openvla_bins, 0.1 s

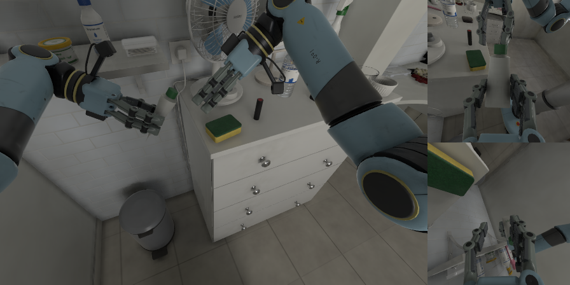R -22 -95 413, -68 61 41, -13 45 -89, 46. L -122 -52 408, 88 35 33, 10 55 -83, 45. Head -21 46. Camera 1334, 0 -69 -72

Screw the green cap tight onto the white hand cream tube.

128 128 128 154 103 112 112 128 127 125 125 132 121 89 128 128
